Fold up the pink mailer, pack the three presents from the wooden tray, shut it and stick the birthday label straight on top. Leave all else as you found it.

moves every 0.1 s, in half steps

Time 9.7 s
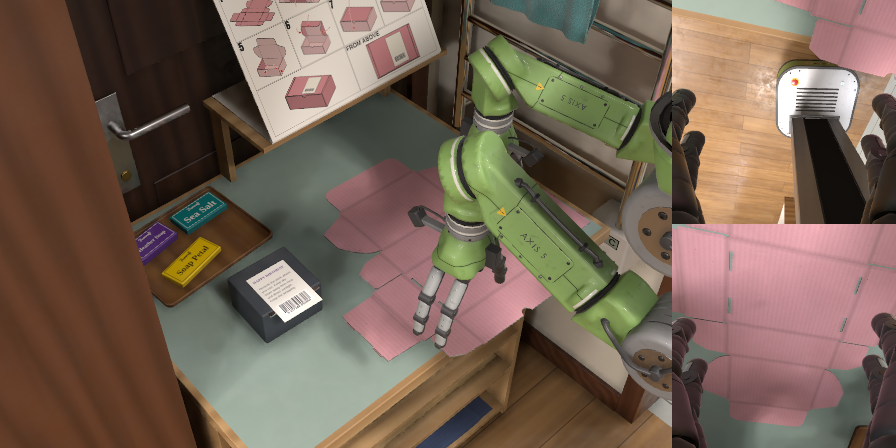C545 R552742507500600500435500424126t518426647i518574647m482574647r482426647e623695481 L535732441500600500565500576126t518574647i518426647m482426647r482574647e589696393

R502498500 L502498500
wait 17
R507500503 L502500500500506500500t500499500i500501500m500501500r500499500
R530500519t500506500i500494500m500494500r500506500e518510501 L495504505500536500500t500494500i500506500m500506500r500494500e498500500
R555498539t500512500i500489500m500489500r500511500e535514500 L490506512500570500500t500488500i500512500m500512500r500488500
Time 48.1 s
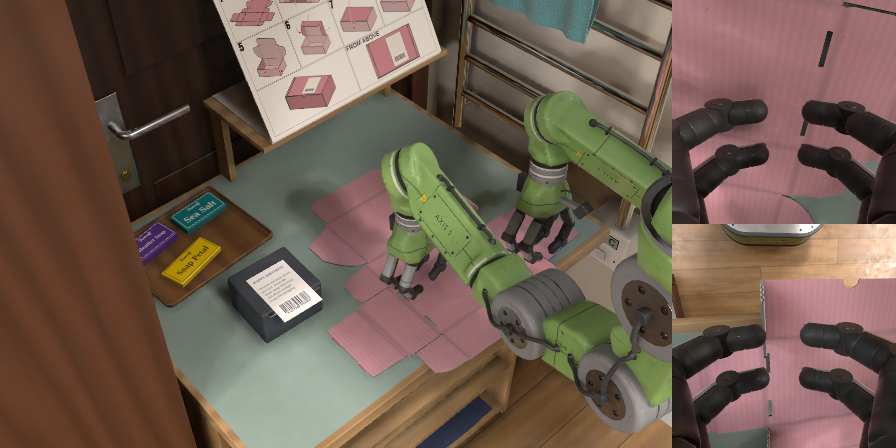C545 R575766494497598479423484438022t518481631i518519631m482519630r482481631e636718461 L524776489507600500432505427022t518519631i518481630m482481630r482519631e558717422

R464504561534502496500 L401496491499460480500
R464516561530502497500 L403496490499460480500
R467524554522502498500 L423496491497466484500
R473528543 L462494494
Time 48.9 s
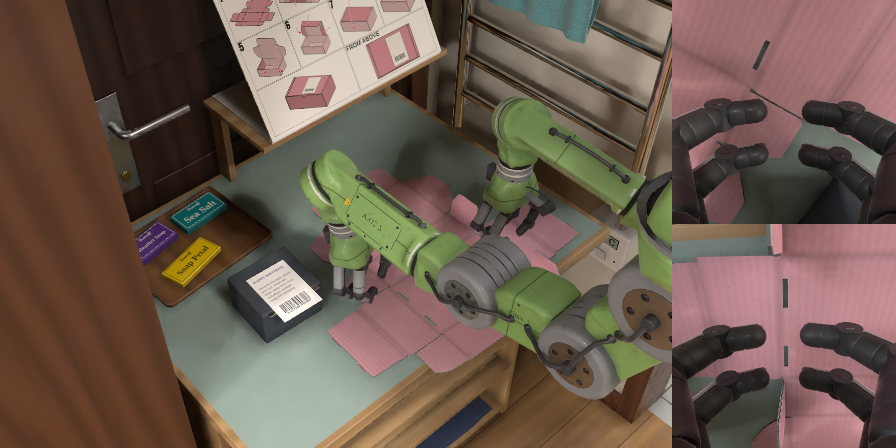C545 R565772512500600500422500437022t518481631i518519631m482519630r482481631e626722467 L503775487522597502458511410022t518519631i518481630m482481631r482519631e540707428

hold
hold
R500500500
hold
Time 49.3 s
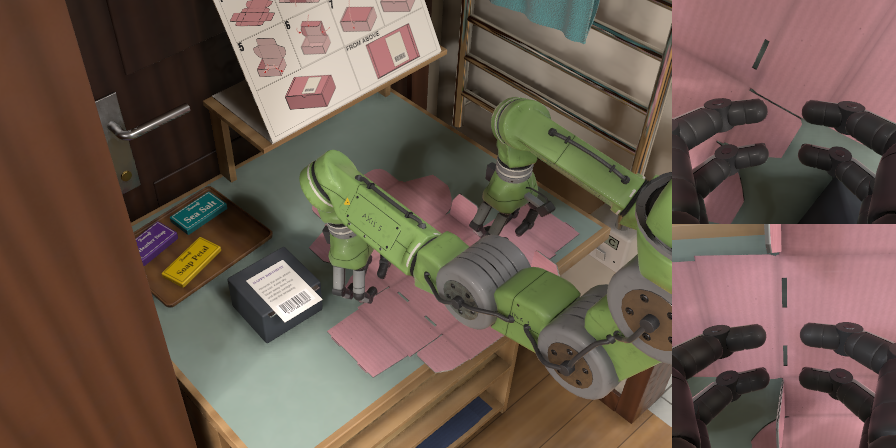C545 R564772512500600500422500437022t518481631i518519631m482519630r482481631e626722467 L503775487522597502458511410022t518519631i518481630m482481631r482519631e540707428

L504498497
hold
hold
hold
Rt500497502i500503502m500503502r500498502
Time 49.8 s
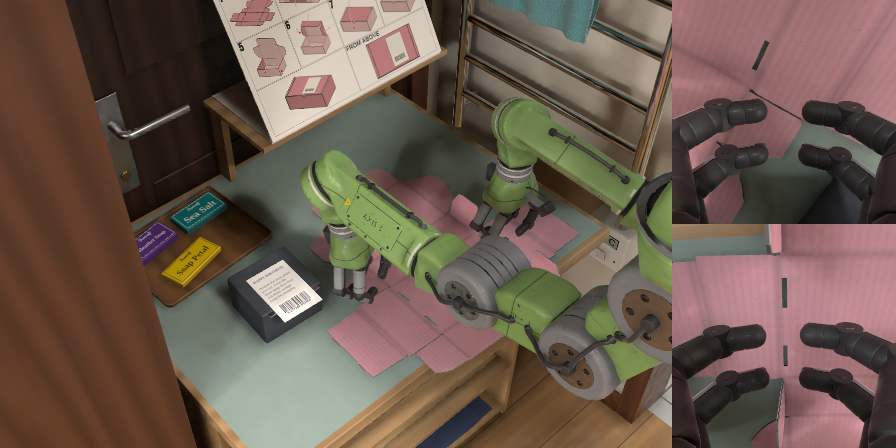C545 R565772512500600500422500437022t518481631i518519631m482519630r482481631e626722467 L503775487522597502458511410022t518519631i518481630m482481631r482519631e540707428

Rt500480510i500520511m500520511r500481510
Rt500450511i500551513m500551513r500450512
Rt500431498i500571500m500571500r500429500
Rt500439487i500562489m500562489r500438489
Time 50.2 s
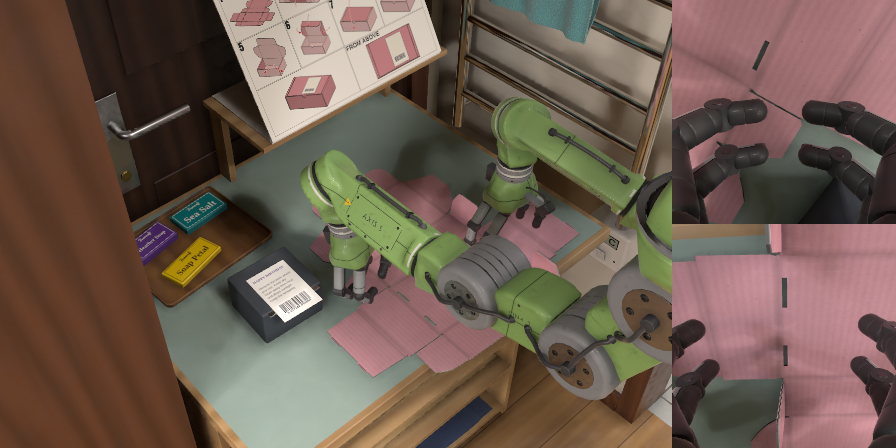C545 R565772512500600500422500437126t518422640i518576643m482575643r482425643e626722467 L503775487522597502458511410022t518519631i518481630m482481631r482519631e540707428

Ri500537485m500537485
Rt500486491i500517489m500517489r500483489
Rm500507495
Rr500496497
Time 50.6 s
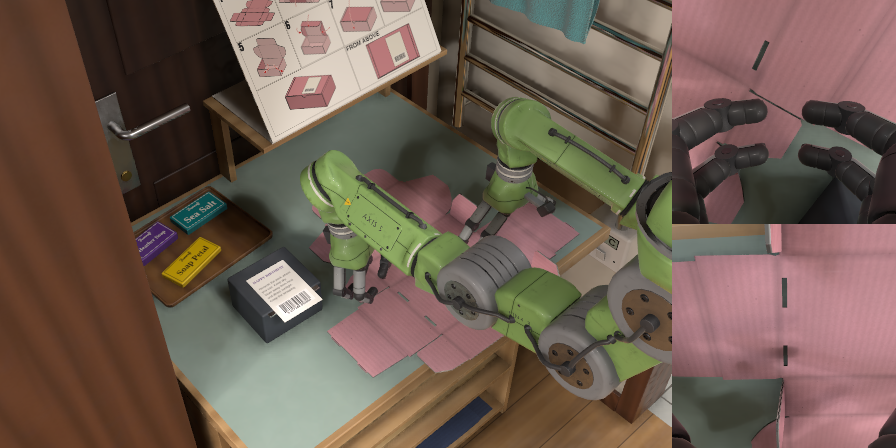C545 R564772512500600500422500437126t518399627i518601630m482601629r482401631e626722467 L503775487522597502458511410022t518519631i518481630m482481631r482519631e540707428

L502508498502500500500
L499530496504500497500
L497540494
L497536496
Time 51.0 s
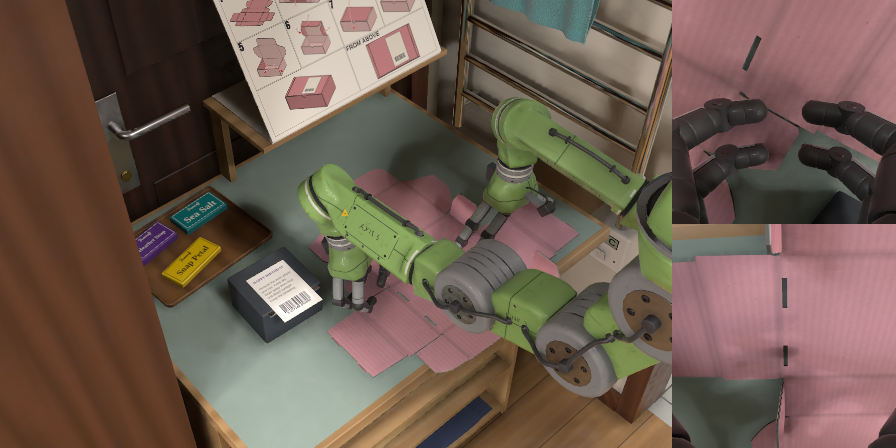C545 R565772512500600500422500437126t518399627i518601630m482602629r482400630e626722467 L503780487524597503458513410022t518519631i518481630m482481631r482519631e540709428

L500524500
L504514499
R511500504 L511504504
R525504514 L525500516
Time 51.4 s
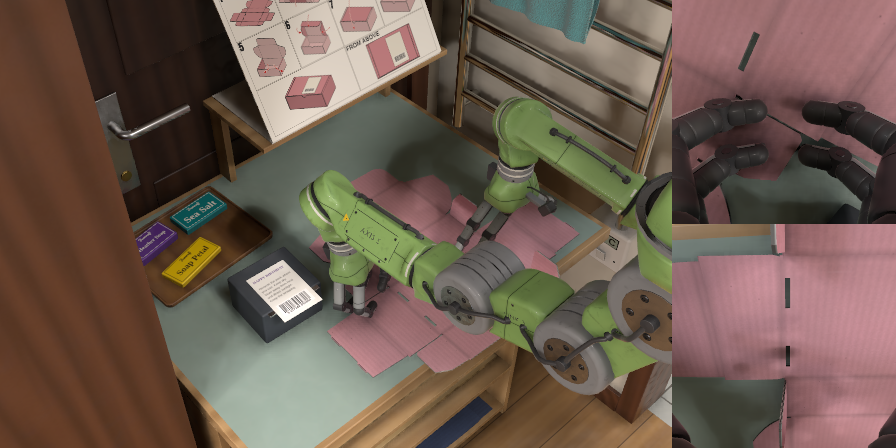C545 R566772513500600500422500437126t518399627i518601630m482602629r482400630e627722467 L504784488523597503458513410022t518519631i518481630m482481631r482519630e540710428

R535508524500502500500 L537500526
R537508528 L544500531
R537508528 L544500529
R537508526 L542500529
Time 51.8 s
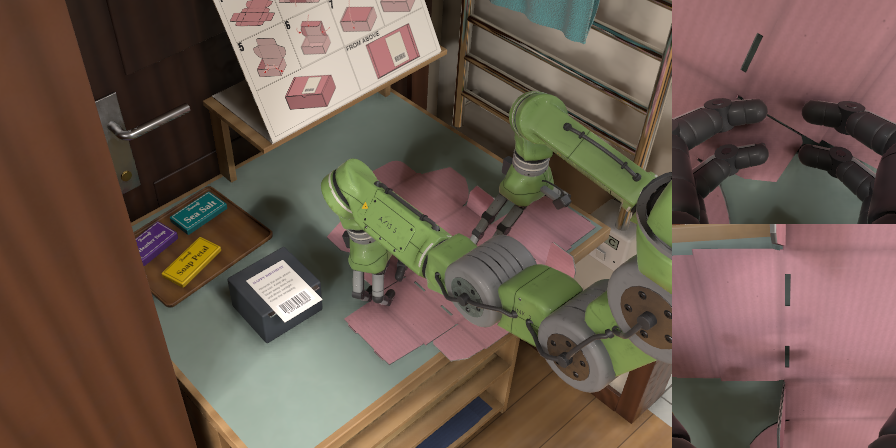C545 R573774519500600500422499438126t518399627i518601630m482602629r482400630e630723468 L512784494523597503458513410022t518519631i518481630m482481631r482519630e543710431

R532522521 L530494523
R516550511 L510482508
R504566501 L490472504507508505500
R500558498 L479472510521524515500
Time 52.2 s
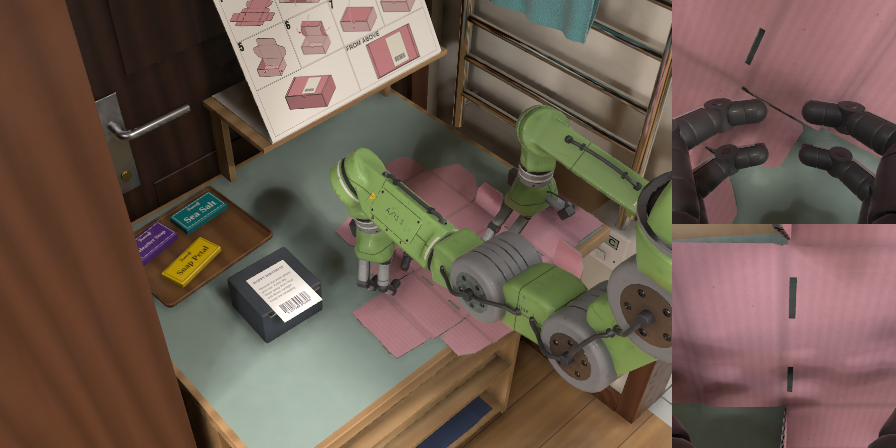C545 R576784521500600499422499438126t518399627i518601630m482602629r482400630e632726468 L514781497522598504456514411022t518519631i518481630m482481631r482519631e545709432

R502538498 L476474514532538523500
R503522495 L475472519537542526500
L477476520535538524500
L479484518525528518500
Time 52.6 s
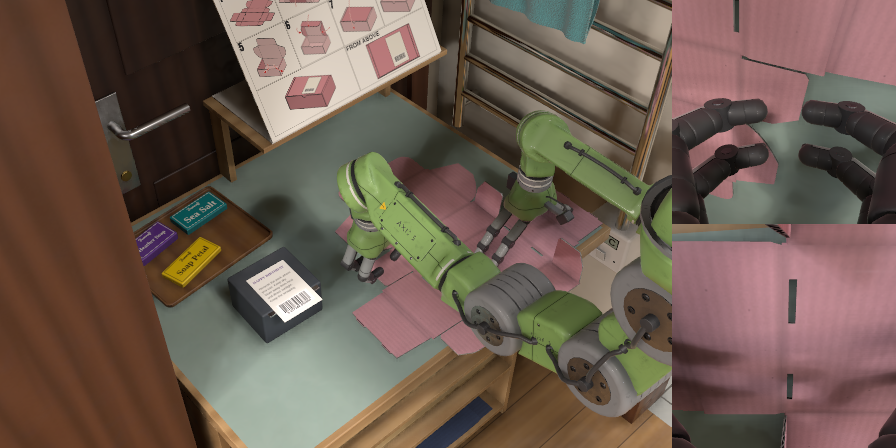C545 R576786521499600501422500438126t518399627i518602629m482603628r482398629e632727468 L508775501508596526428524435022t518519631i518481630m482481631r482519631e549716424

Ri500501499r500499499 L486492511516518511500
Rm500499501 L495496505507508507500
L500498502
Ri500501499 L502498502500500500500
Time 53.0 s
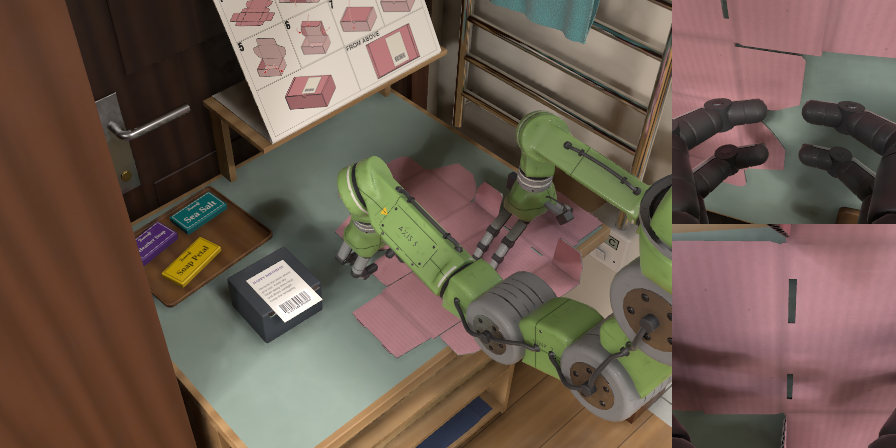C545 R576786521499600501422500438126t518399627i518602629m482603628r482398629e632727468 L506774503505595531424524440022t518519631i518481630m482481631r482519631e550718422

hold
Rm500498501 L500500500
hold
L500504500
Rt501500500i500502499 L500520502500502500500
L498540502500506500500
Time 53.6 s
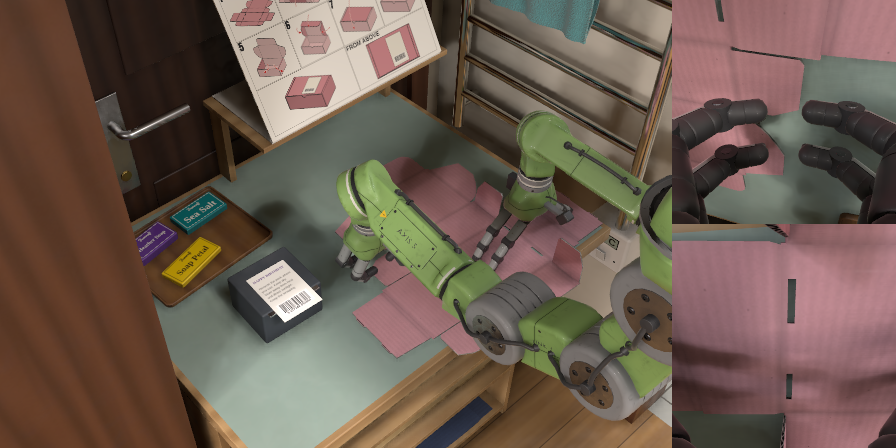C545 R576786521499600501422500438126t519399627i518604627m482602629r482397628e632727468 L506777503506595531423524441022t518519631i518481630m482481631r482519631e549719422

L499542504
L501536504
Ri500498501 L505522503
L505510503
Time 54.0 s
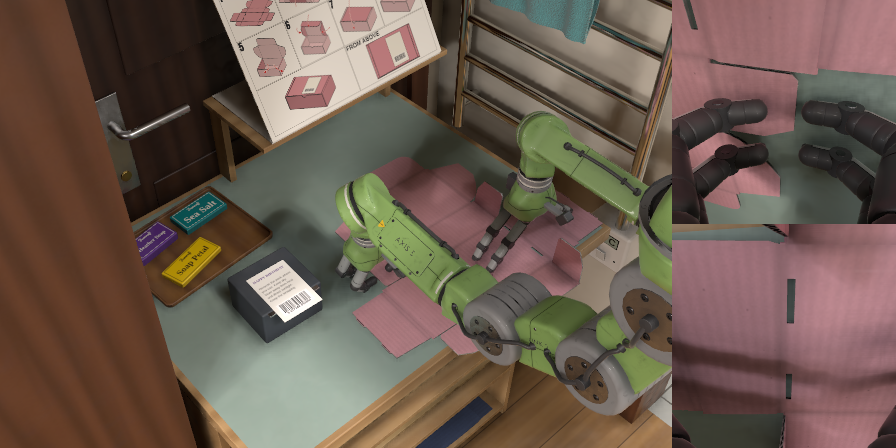C545 R576786521499600501422500438126t519399627i518604627m482602629r482397628e632728468 L506783503507595531422524442022t518519630i518481630m482481631r482519631e549720423

Ri500497501 L507504505
Ri500498501 L511502506
Ri500498501m500501500 L512502508
L509502507
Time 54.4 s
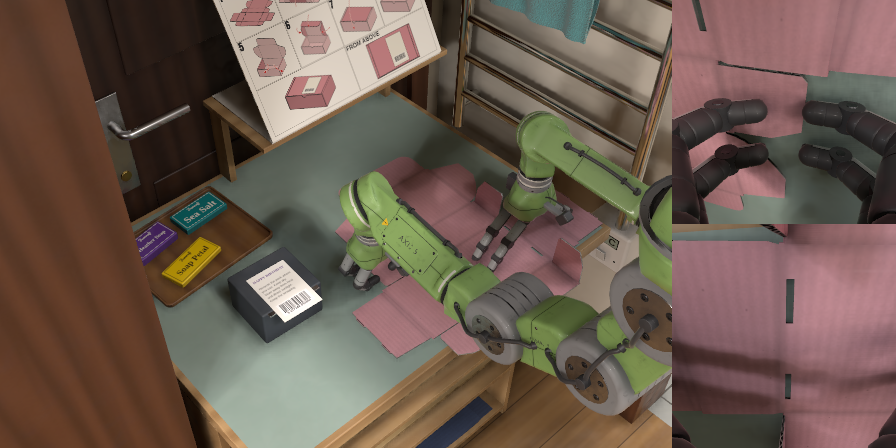C545 R576786521499600501421500438126t519399627i518603628m482603628r482397628e632728468 L508783504506595530422524442023t518520630i518481630m482481631r482519631e550720423

Rt499500500 L509502507t500500501
Rm500498501r500501500 L507502505502500498500
Rr500501501 L507498505508500488500
Ri500498501 L505494503518500477500t500497500
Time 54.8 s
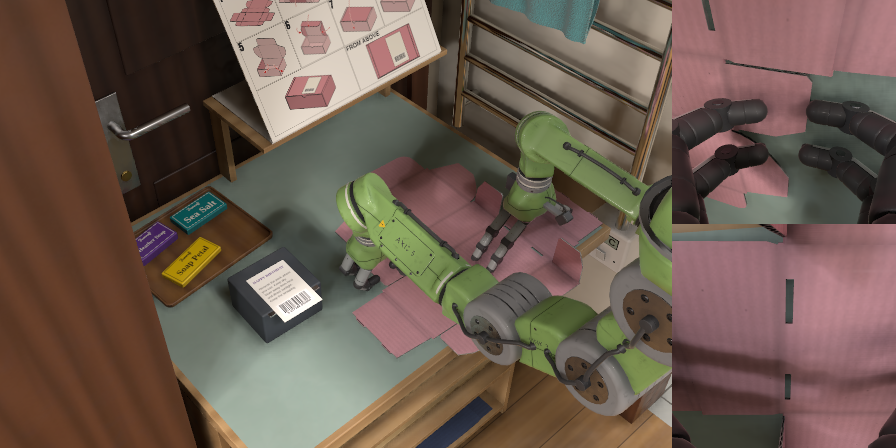C545 R576786521499600501421500438126t518398627i518603628m482603628r482397628e632727468 L508783504511593534423530443026t518522632i518481630m482481631r482519631e549720423

Rm500498501 L505488503522500472500t500496500
Rt500501501 L504486501522500472500t500495499
L505482503520500472500t500493498
L507476505518498475500e480500491
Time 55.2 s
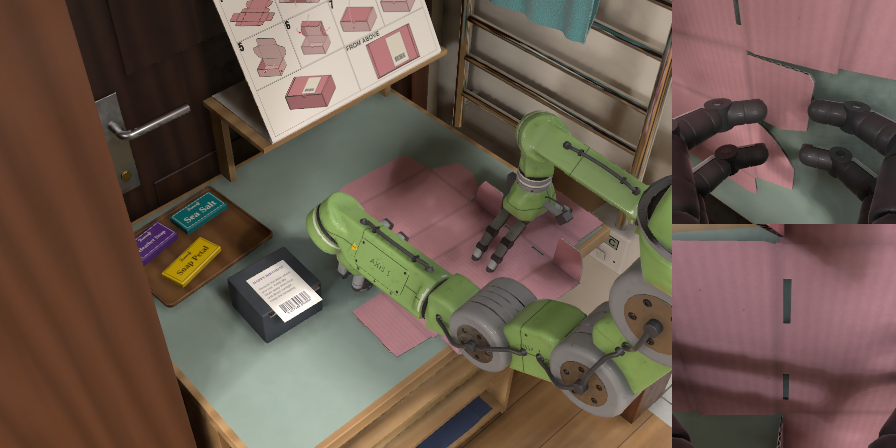C545 R576786521499600500421499438126t518398626i518602629m482602629r482396627e632727468 L508779505529584547431552449026t518523632i518481630m482481631r482519631e544719421

Rr500503503 L512474508513498483500t500492497e491502493
Rt500502501r500504503 L516474511508500490500t500492497e500500498
Rt501503501 L518476513t500493498e502498502
Rr500505504 L516484509500500498500e506500501
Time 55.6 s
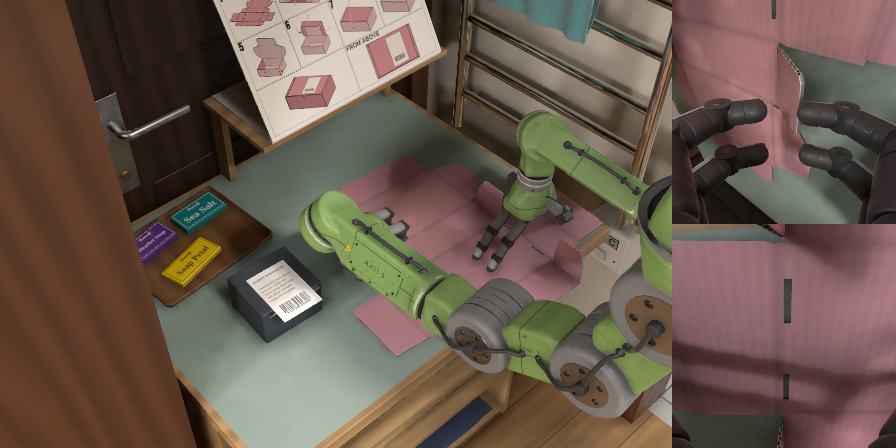C545 R576786521499600500421499438126t519399627i518602629m482602629r482396627e632728468 L510773506533580551434558452018t518515628i518481630m482481631r482519631e543719420

Ri500499500 L497512494492498510500t500498501
Ri500499500 L474542480483498521500t500500502
Ri500499500m500500499r500505504 L481550485482500525500t500502502
Rt500501501i500500499 L498540498484500523500t500504501
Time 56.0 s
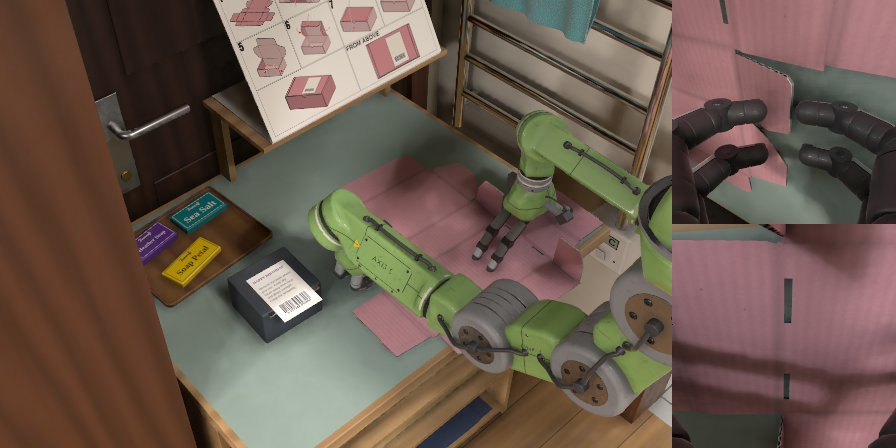C545 R576786521499600501421499438126t519400627i518602629m482602629r482397628e632728468 L507781503522588542427543447018t518515630i518481630m482481631r482519631e545720420

Ri500500499 L514524510490500514500
Ri500500499m500501499 L521506515498500502500t500503500
Rt500501501r500506504 L521494515506498489500t500502501
Ri500501499 L518480513515498479500t500502501
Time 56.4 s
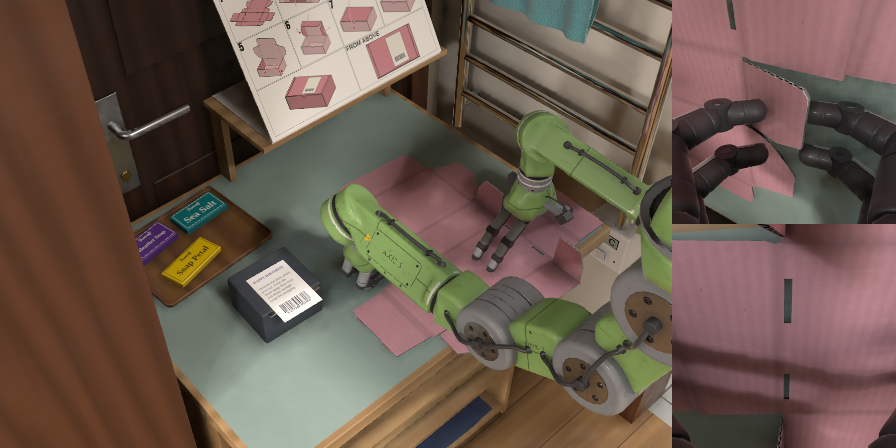C545 R576786521499600501421499438126t519399627i518602629m482602629r482397628e632728468 L510782505521589541427542446022t518519630i518481630m482481631r482519631e547720422

Rm500501499 L521464515513500483500
L528454520
L542458529495500507500
Rt499501501r500505504 L553466539488500514500t500499499
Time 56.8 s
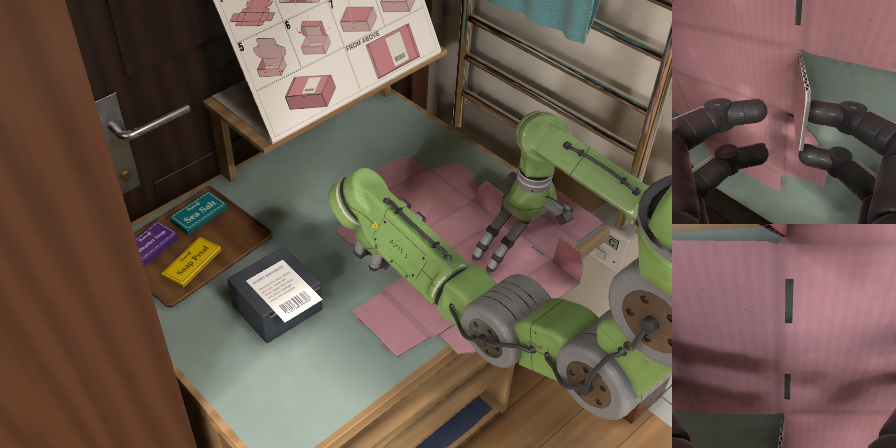C545 R576786522499600501421500438126t519399627i518603628m482603628r482398628e632728468 L517772511523587544428546447024t518521631i518481630m482481631r482519631e548719422

L565486548483500521500t500498499
L570508555482500523500
Rr500506504 L565538550482500523500
L551560538484500523500t500498499
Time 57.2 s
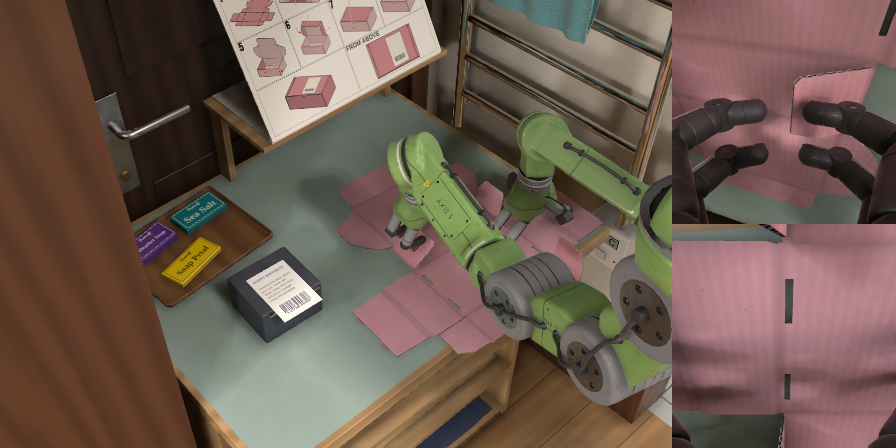C545 R576786522499600501421500438126t518399627i518603628m482603628r482397628e632728468 L530777521508595531422526442022t518519630i518481630m482481631r482519631e556717430

Ri500499501 L530550519491500516500
L509524505
Rm500499500 L488480490
L470442477t500500501
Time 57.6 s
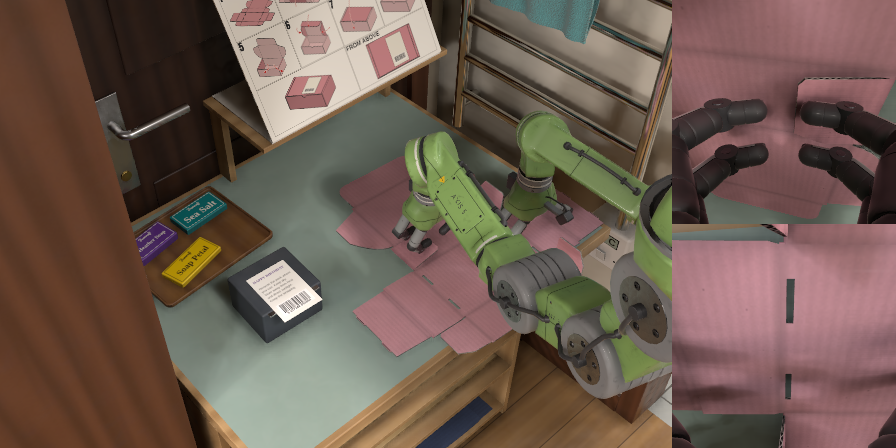C545 R576786522499600501421500438126t518399627i518604627m482603628r482398629e632728468 L531778521504596529421521442021t518518629i518481630m482481631r482519631e559717432

Rt501500500m500499501 L451424466502500498500
Ri500497502 L441428451503500493500t500501501
L470460430496502489500
Rm500498501 L506494408485506486500
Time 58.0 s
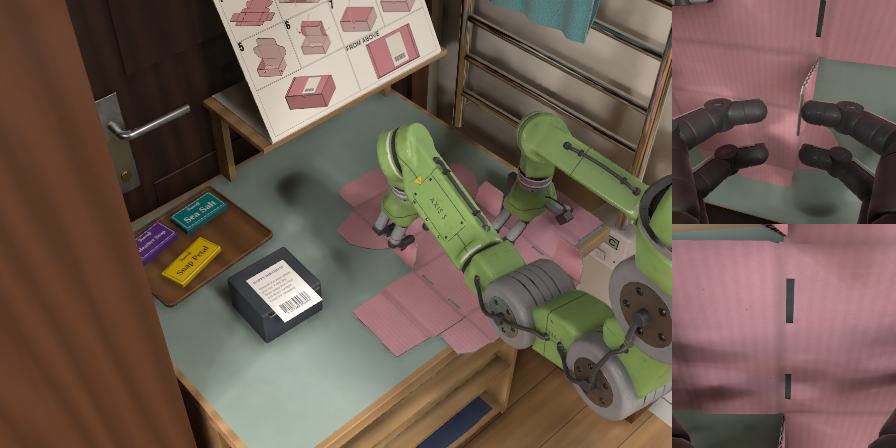C545 R576786522499600501421500438126t519399627i518603628m482604628r482398629e632728468 L523766508509596528422524442022t518519631i518481630m482481631r482519631e556716426

Ri500497502 L527514398479506485500
Rm500498501 L530516402479506485500
Ri500497502r500505503 L519512436486504490500
L508504476
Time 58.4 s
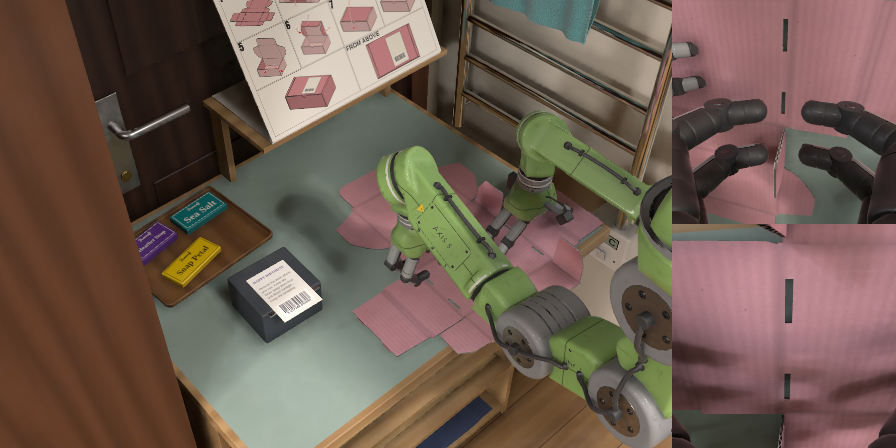C545 R576786522499600501421500438126t519399627i518602628m482602629r482398629e632728468 L528768492517597518422524442022t518519631i518481630m482481631r482519631e559719416

Rt499500500 L501502496
hold
Rr500504503 L501502496498502498500
L514506461493502493500e505508483
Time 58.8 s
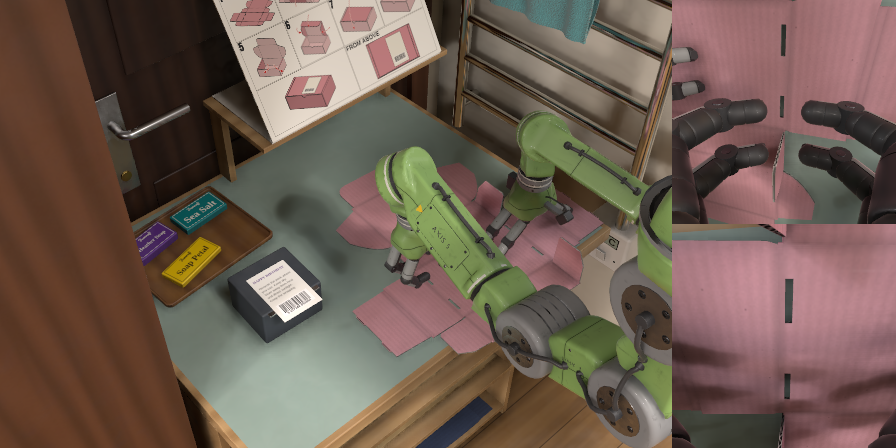C545 R576786522499600501421500438126t518399627i518602628m482602629r482398628e632728468 L529769491518597517422524443022t518519631i518481630m482481631r482519631e558718416

L527512420486504488500e516514461
Rr500505504e502502500 L532516401482506487500e520506452
L533516397479506485500
L533518397479506485500
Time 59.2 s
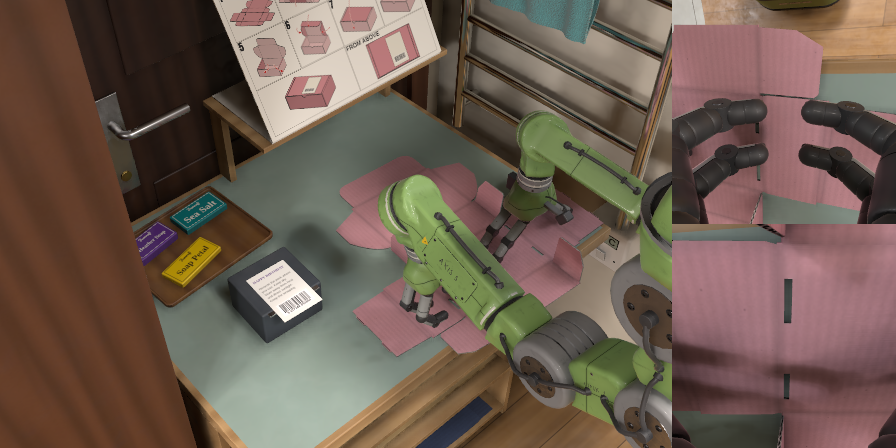C545 R576786521499600501421500438126t518399627i518602629m482602629r482397628e632727468 L535772472526596505422524442022t518519631i518481630m482481631r482519631e563720407

L532518401479506485500
Rt500500501 L522510437486504488500
Rm500500499r500506505 L510504478
hold
